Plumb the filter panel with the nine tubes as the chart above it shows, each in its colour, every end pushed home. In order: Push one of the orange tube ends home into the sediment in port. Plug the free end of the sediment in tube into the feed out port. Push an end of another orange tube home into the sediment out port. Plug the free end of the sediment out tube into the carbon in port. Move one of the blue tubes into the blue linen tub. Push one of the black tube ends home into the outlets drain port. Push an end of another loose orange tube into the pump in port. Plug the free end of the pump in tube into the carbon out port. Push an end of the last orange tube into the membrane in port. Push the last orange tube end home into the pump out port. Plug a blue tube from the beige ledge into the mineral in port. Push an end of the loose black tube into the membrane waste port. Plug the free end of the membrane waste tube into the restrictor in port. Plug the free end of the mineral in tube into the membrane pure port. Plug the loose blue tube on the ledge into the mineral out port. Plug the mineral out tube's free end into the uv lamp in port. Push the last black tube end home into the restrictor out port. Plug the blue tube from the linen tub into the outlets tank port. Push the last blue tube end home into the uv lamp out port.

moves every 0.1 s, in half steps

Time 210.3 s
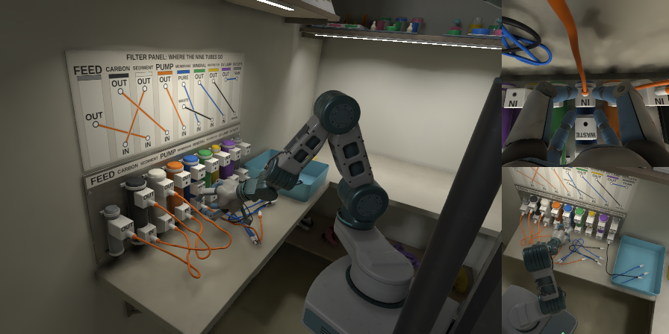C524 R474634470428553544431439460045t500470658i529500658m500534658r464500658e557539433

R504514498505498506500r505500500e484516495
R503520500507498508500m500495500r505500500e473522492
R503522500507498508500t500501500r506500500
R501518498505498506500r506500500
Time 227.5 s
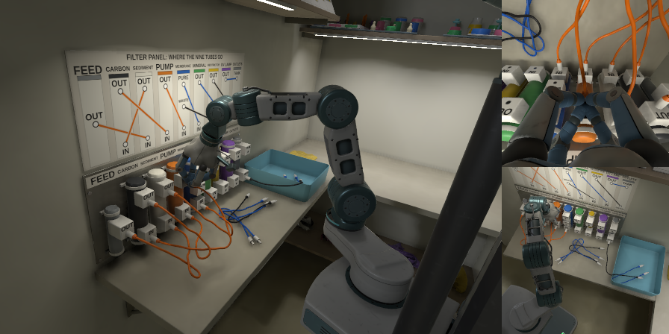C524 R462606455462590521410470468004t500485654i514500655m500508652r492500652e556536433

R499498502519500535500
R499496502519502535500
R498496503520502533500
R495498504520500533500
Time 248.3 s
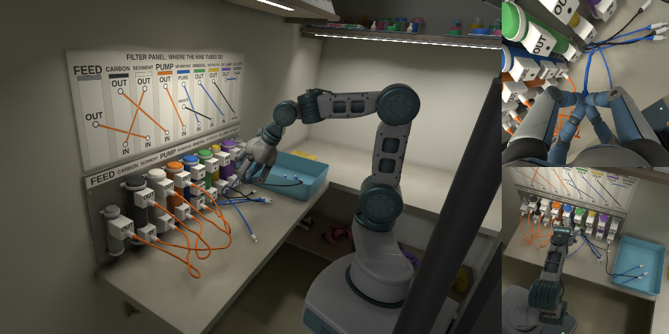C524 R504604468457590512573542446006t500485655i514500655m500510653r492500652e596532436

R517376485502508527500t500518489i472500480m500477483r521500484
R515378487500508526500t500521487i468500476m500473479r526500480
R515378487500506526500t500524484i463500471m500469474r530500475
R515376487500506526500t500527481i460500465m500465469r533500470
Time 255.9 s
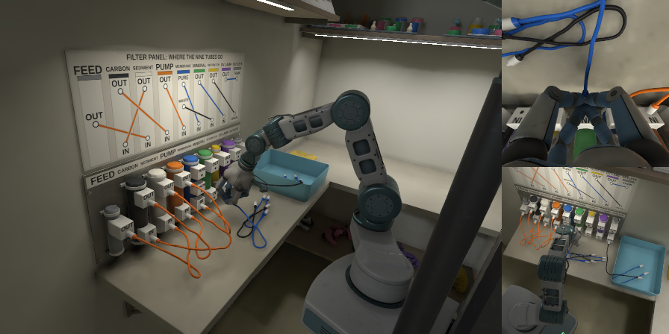C524 R489635482465592521408471472005t500485654i514500655m500509652r493500651e571539445

R469508517
R480502512t500528480i459500463m500464467r533500469
R489498507t500524484i464500471m500470475r527500477
R496498502t500521487i468500476m500473479r524500481
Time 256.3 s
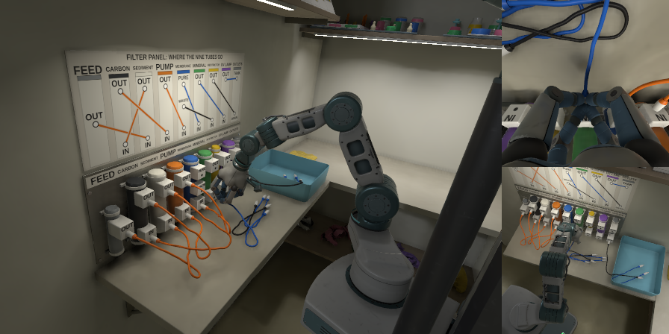C524 R485636485465591521408471473005t500485654i514500655m500509652r493500651e566541447

hold
hold
hold
hold
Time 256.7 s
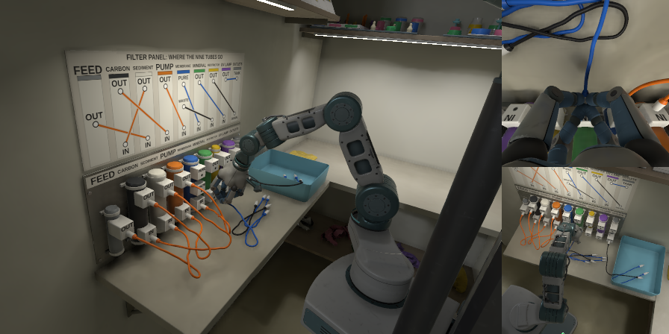C524 R485636485465591521408471473005t500485654i514500655m500509652r493500651e566541447

hold
Rt500518489i471500479m500476482r521500484
Rt500513493i478500486m500483489r514500491
Rt500512493i480500487m500485490r512500491
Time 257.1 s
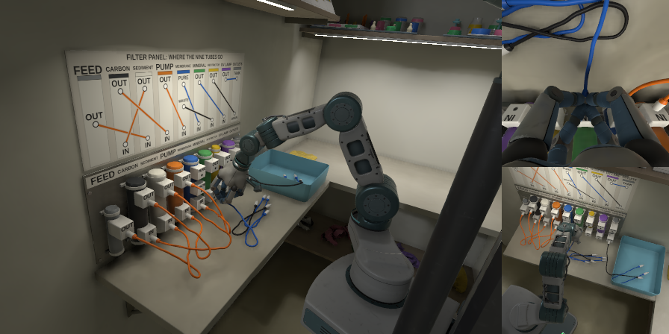C524 R485636485465591521408471473006t500485655i514500655m500510653r492500652e566541447

hold
Rr513500491
hold
hold
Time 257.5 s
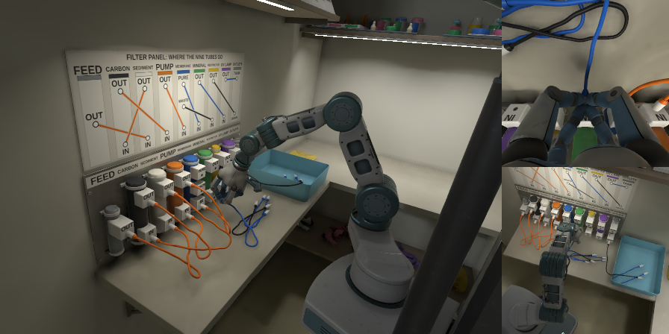C524 R485636485465591521408471473006t500485655i514500655m500510653r492500652e566541447

R499498502
R495498504500498497500
R492498504496496495500
R491500505496494492500
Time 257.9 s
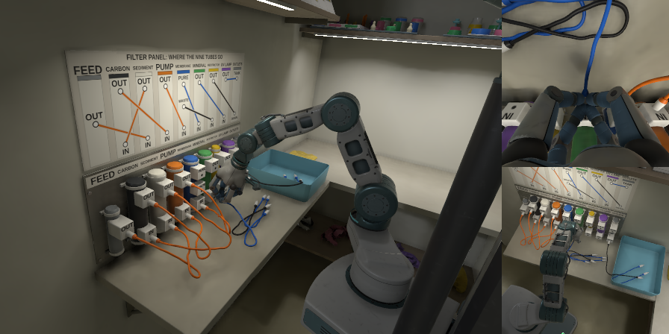C524 R484636485467592519408473471006t500485655i514500655m500510653r492500652e565542447

R489498507496496492500
R489498507498498496500
R488498506498498499500
R491498505
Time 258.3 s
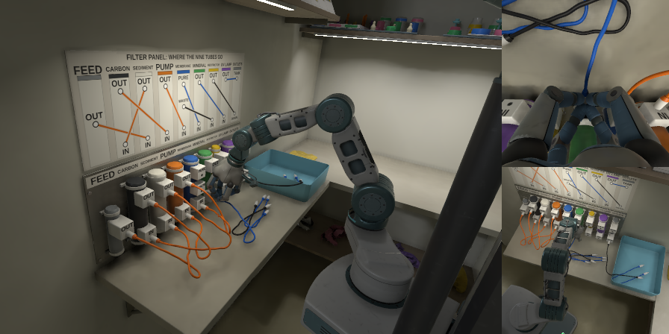C524 R482635486469594517408475470006t500485655i515500655m500510653r492500652e562543449

R491498505
R492498504t500513493i479500486m500483489r514500491
Rt500517490i473500481m500478484r519500486
R495498504t500521488i469500477m500473480r524500482
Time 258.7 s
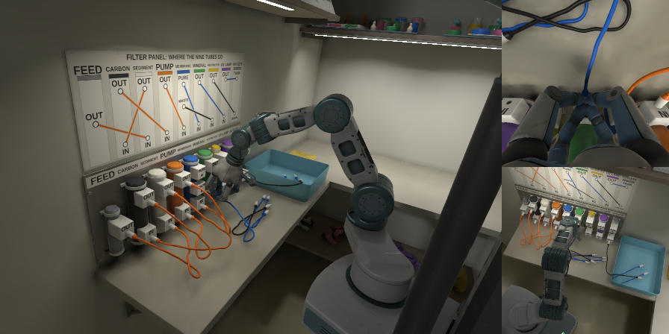C524 R481635487470594517408476470006t500485655i514500655m500510653r492500651e561543450

Rt500524484i464500471m500469474r528500476
Rt500527481i460500466m500466470r532500472
Rt500530478i457500460m500462464r535500467
R496500502504500505500t500530477i457500459m500462463r535500466
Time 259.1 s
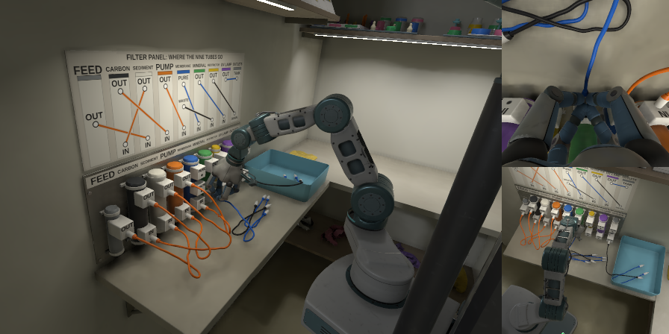C524 R481635487470594517408476470005t500485655i514500655m500509652r494500651e561543450

R496500502509500517500
R500500500516500528500
R503498500520500533500
R500498500520500533500
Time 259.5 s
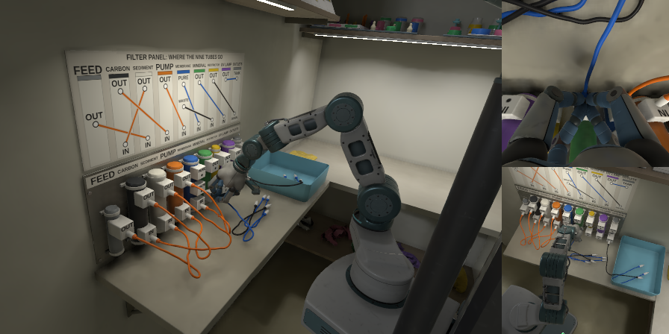C524 R481636487453584527414462466005t500485655i514500655m500509652r494500651e567541447

R499498502518500532500
R497496500518500532500
R496498502520500533500
R495496504520500533500
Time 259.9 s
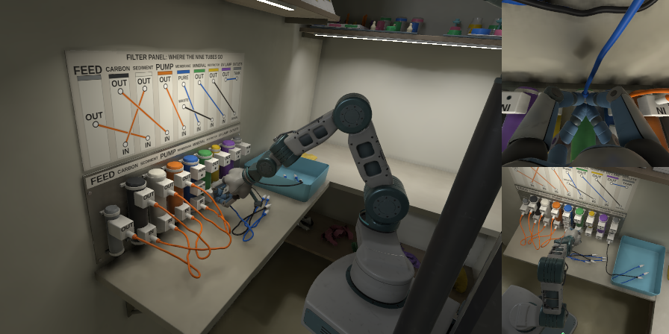C524 R482636487436567537424449460006t500485655i515500655m500509652r494500651e571541444

R492496504520500533500
R491498505520500536500e485526493
R491498505520500536500
R488498506518500532500
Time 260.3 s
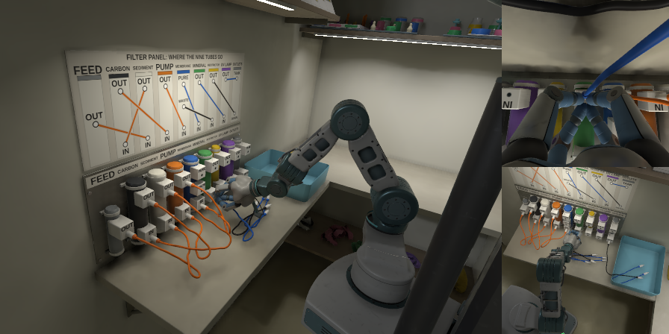C524 R482636486423545544437439453006t500484655i515500655m500509652r494500651e569545443

R480494510
R473492515504500505500
R469490517498500496500
R481504511493500489500t500525481i464500465
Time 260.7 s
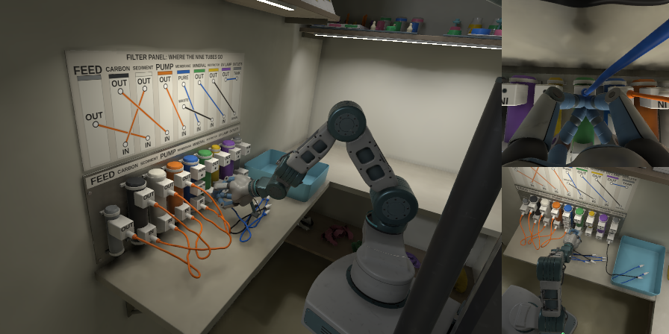C524 R480634487422544545438438452001t500489652i508500651m500509652r494500650e567547443

R481500511493500489500m500462464r534500467
R481500511495500491500t500494506i506500506m500506506r492500507
hold
R480502510498502499500t500496505
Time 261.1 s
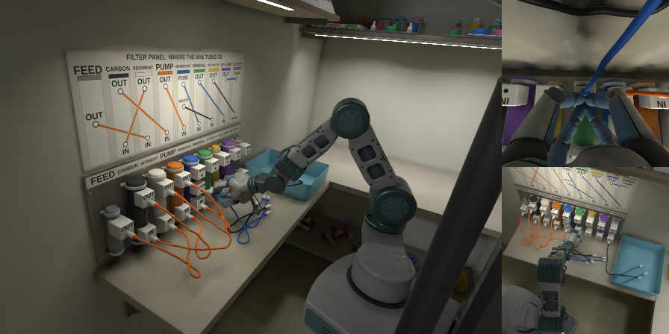C524 R481634487424549543435440454006t500484657i513500656m500510653r491500653e569545443

R496504502500500500500t500502501i499500502m500504505r496500505
R495504504t500505500i496500500r497500504
Rt500506500i495500500m500502503
Rt500501499i494500499m500501502r500500502
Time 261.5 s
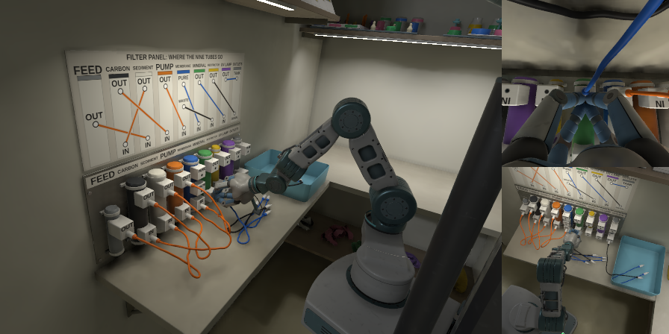C524 R481634487424549543435440453005t500486659i513500659m500511656r490500656e570544443

Ri493500499m500500502
Ri492500499r501500502
Rm500499501r502500501
R489506504m500498501r503500501
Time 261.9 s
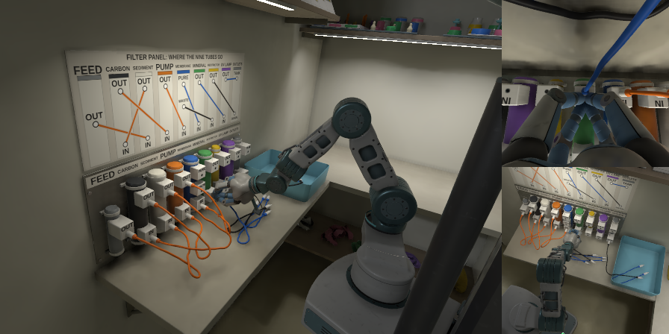C524 R482634487424549543435440454006t500486658i512500660m500510657r491500657e570544443

Rm500497501r504500501
R492506504t500502499i492500496m500499499r504500499
R492506504t500500499i496500496m500501499r500500499
R493502502t500496500i504500497m500507499r493500499
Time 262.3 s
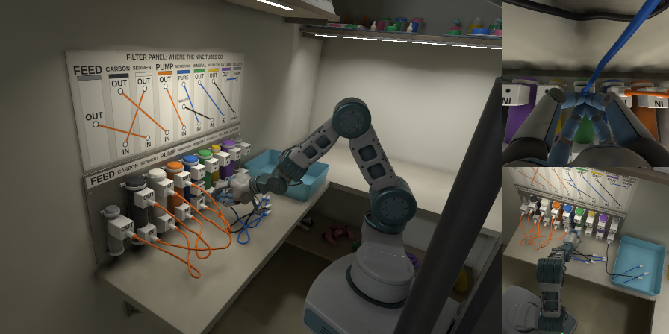C524 R482634487424549543435440454007t500485657i511500659m500511657r491500658e570544443

R500496500t500493500i510500497m500510500r487500499
R508488496498500499500t500493500i511500498m500511501
R522482494498500496500t500495500i508500500r489500501
R535484497498500493500t500500501i500500501m500501500r499500500
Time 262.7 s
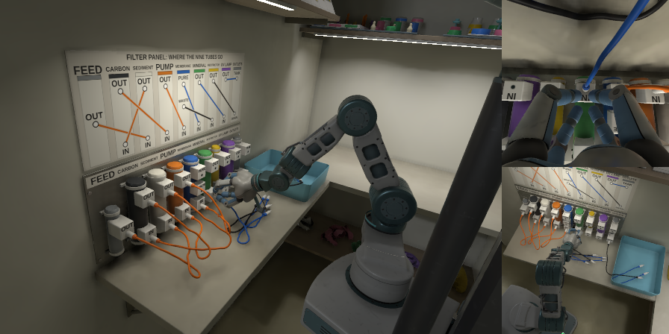C524 R485631486425551543434441454025t500478657i521500657m500522657r479500657e574542442

R551492509495502486500t500508497i486500495m500487495r513500495
R562502521490504480500t500503500i497500500m500497500r503500500
R563508526480512480500t500511495i484500492m500485493r514500493
R556512526469520484500t500498501i505500502m500504502r495500502
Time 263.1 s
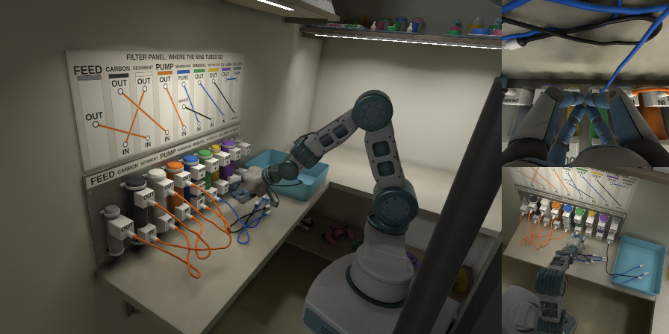C524 R497632490435564541424445464007t500486655i511500654m500512654r488500654e583538442

R541510522462532491500
R532508517456544494500r493500504
R527506514454550494500t500498501r497500502
R525504514455554496500t500500501
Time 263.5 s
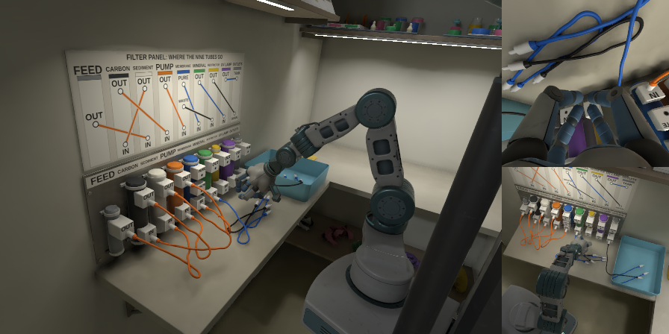C524 R505634493450579536417444508017t500481657i518500657m500518657r482500657e586536443

R526506515459556494500
R525506514462558493500
R525506514466562491500
R527506514469562491500
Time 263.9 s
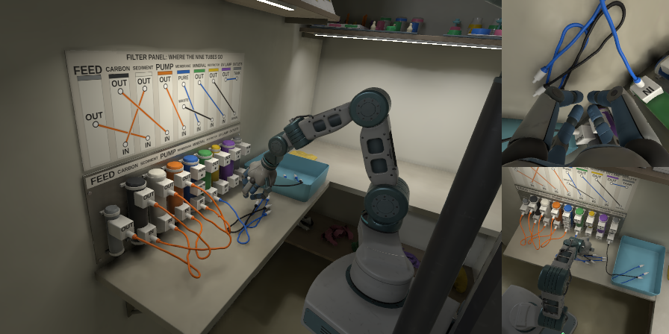C524 R511635496470590531430457557017t500482658i518500657m500518657r482500657e583536445

R527508514472562491500
R529508515476564489500
R529508518480562487500
R532508517484558485500e470516519
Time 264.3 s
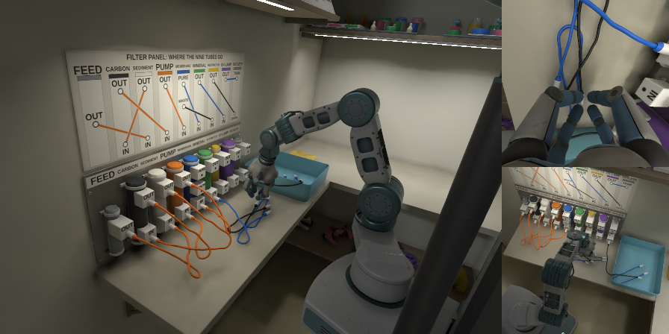C524 R518637499490597524461474588017t500482658i518500657m500518657r482500657e577538448

R534510519488556483500e470518519
R536510518491554483500
R534510519494552482500
R534510519496548482500
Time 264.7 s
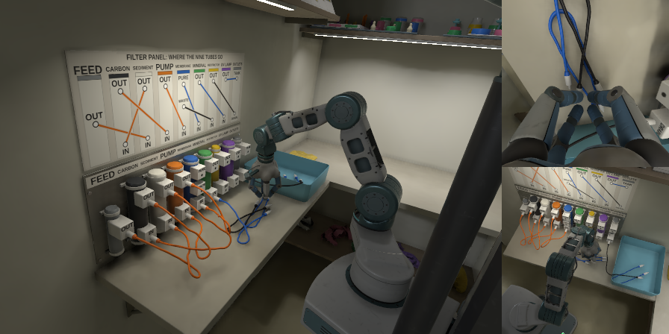C524 R526639503511598517496483599017t500482658i518500657m500518657r482500657e570541453

R527508514498538486500
R517504508500526490500
R509502505
hold
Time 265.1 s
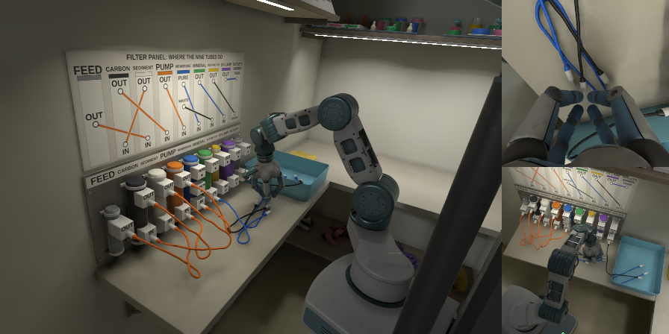C524 R529640505519597514511483598017t500482658i518500657m500518657r482500657e565543455

R501500498501500498500
R500500500
hold
hold
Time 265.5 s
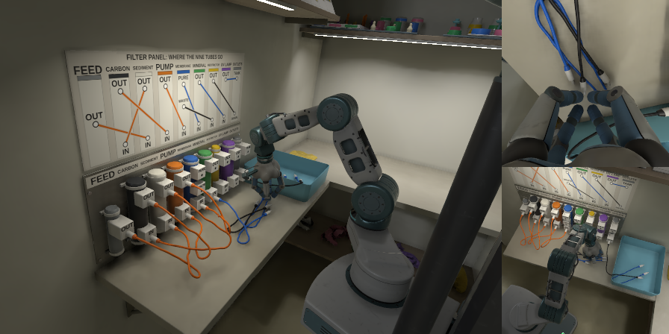C524 R529640505519597515511483598017t500482658i518500657m500518657r482500657e565543455

hold
hold
R500506497502498497500t500497500i503500500m500503500r498500500
R498512496507494491500
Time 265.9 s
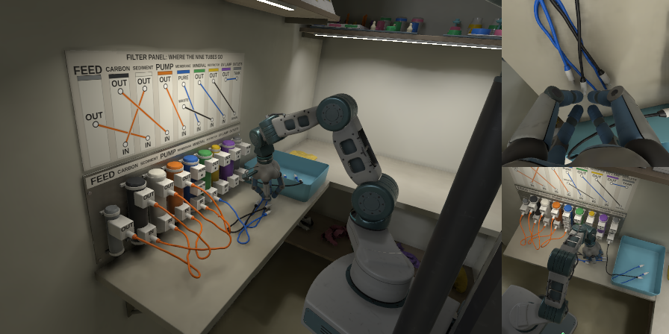C524 R530641505521596516509481598020t500480658i519500657m500519657r481500657e565544455

R496520492514490485500t500498500i502500500r498500500
R495524491516488482500
R498526493515490484500
R496526495510492487500
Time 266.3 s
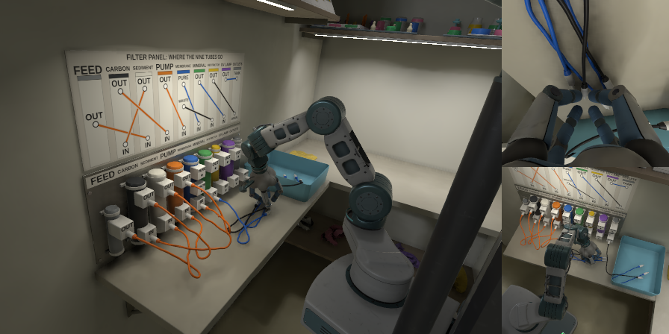C524 R529646503530591528499471596023t500479658i521500657m500521657r480500657e557546452

R498522499506494492500
R496516502502494497500
R498512503500494500500
R498508503
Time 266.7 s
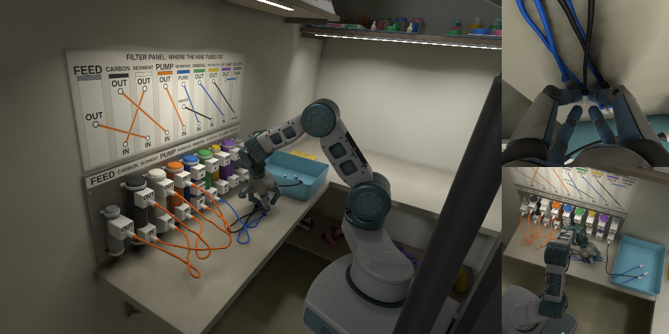C524 R529649504531590530495470595023t500479658i521500657m500521657r480500657e553548452

hold
R500502500
hold
hold
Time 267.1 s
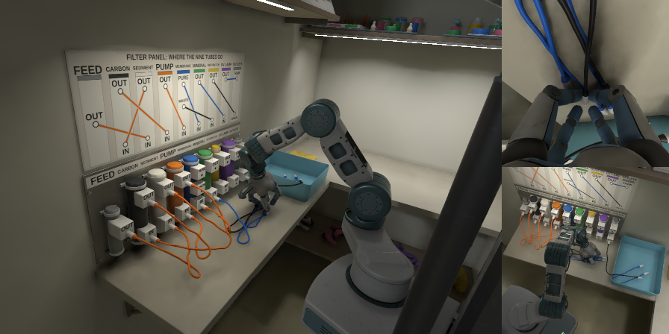C524 R528650504531590530495470595023t500479658i521500657m500521657r480500657e553548452

hold
R500502500
R498506499t500505500m500496500r505500500
Rt500501500
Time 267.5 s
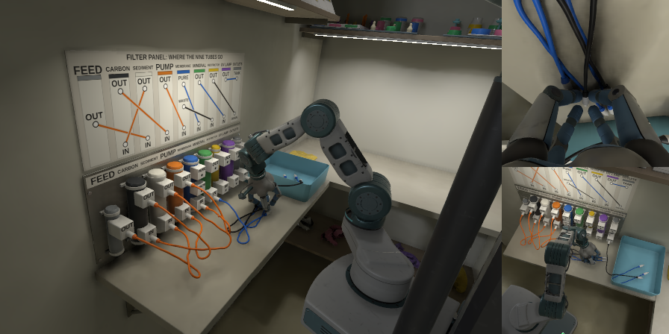C524 R528650504531590530495470595019t500481658i521500657m500520657r482500657e553548452

Rm500496500
Rt500507496i489500495m500491495r509500495
Rt500522487i469500481m500472481r528500480
Rt500533477i455500463m500459464r542500463
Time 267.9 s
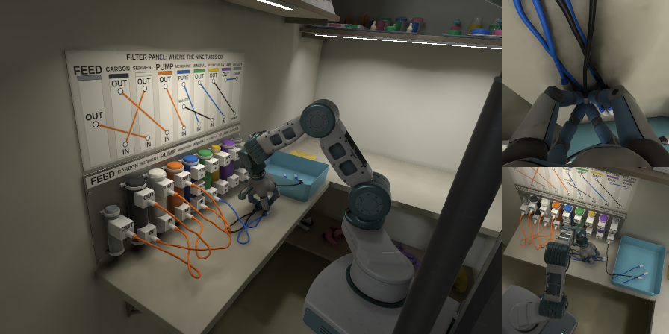C524 R528650504531590530495470595006t500484656i518500656m500510652r492500653e553548452

Rt500534474i452500456m500461462r540500461
Rt500531477i456500460m500463465r537500464
Rm500462465r537500464
Ri456500460
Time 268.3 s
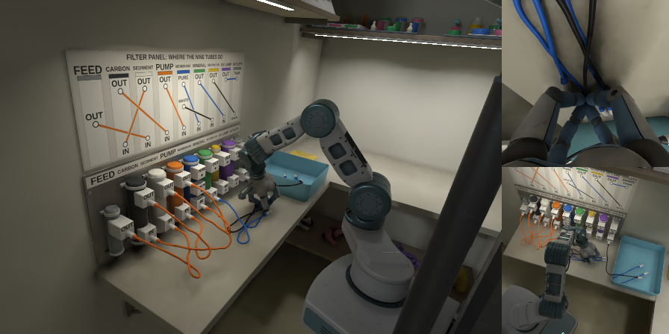C524 R528650504531590530495470595003t500486655i515500654m500509652r493500652e553548452

hold
hold
hold
hold
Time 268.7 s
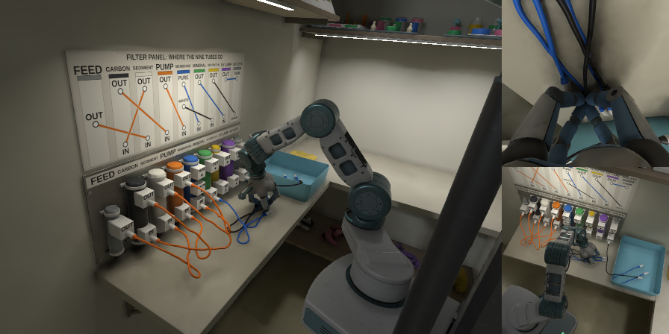C524 R528650504531590530495470595003t500486655i515500654m500509652r493500652e553548452

hold
hold
hold
hold
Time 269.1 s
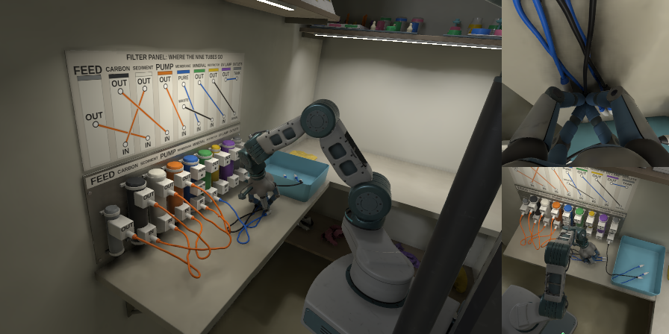C524 R528650504531590530495470595003t500486655i515500654m500509652r493500652e553548452

hold
hold
hold
hold
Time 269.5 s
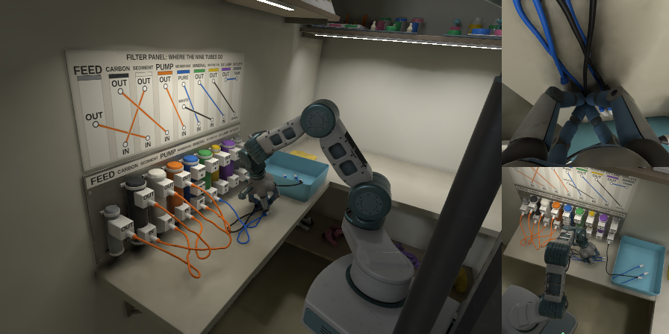C524 R528650504531590530495470595003t500486655i515500654m500509652r493500652e553548452

hold
hold
hold
hold
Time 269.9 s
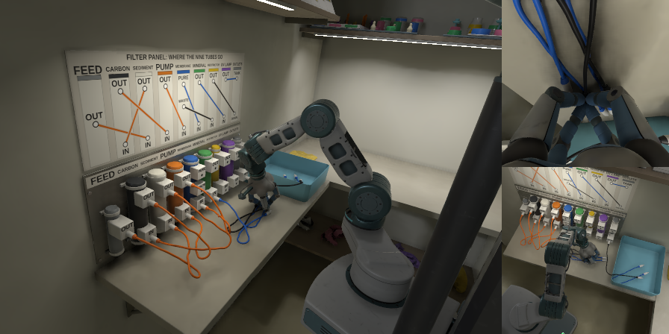C524 R528650504531590530495470595003t500486655i515500654m500509652r493500652e553548452

hold
hold
hold
hold
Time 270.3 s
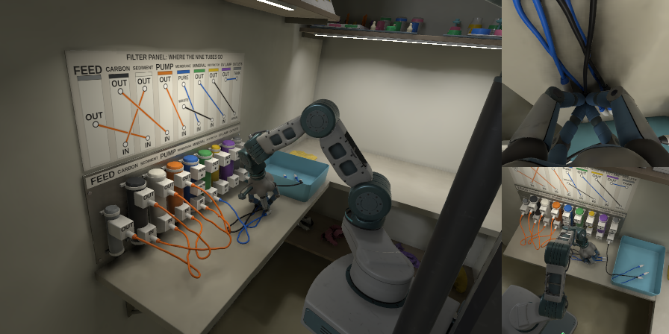C524 R528650504531590530495470595003t500486655i515500654m500509652r493500652e553548452

hold
hold
hold
hold
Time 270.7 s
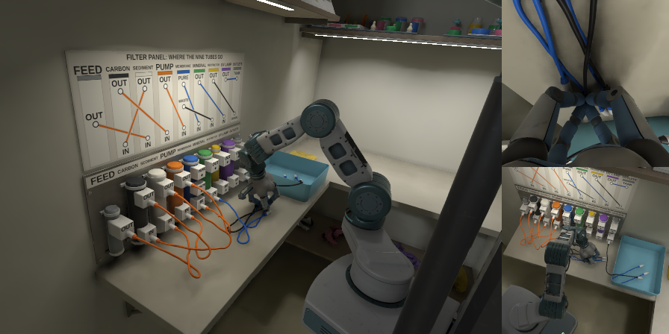C524 R528650504531590530495470595003t500486655i515500654m500509652r493500652e553548452

hold
hold
hold
hold
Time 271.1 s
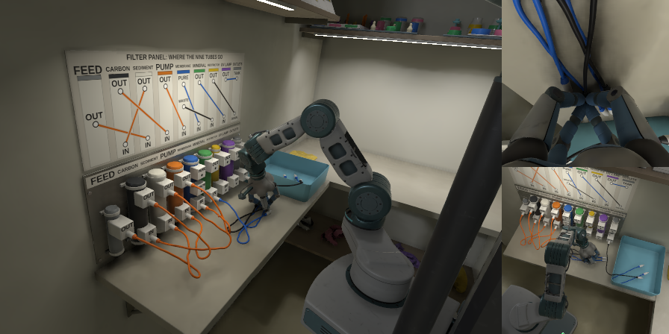C524 R528650504531590530495470595003t500486655i515500654m500509652r493500652e553548452

hold
hold
hold
hold
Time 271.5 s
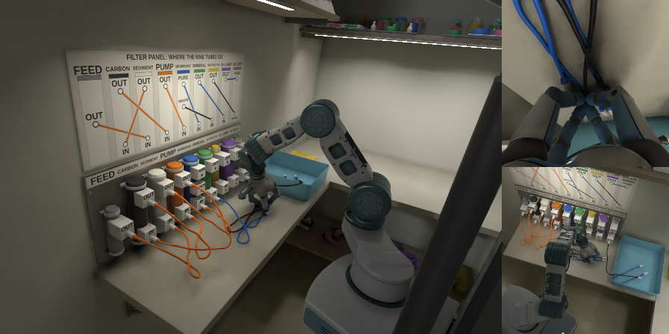C524 R528650504531590530495470595003t500486655i515500654m500509652r493500652e553548452

hold
hold
hold
hold
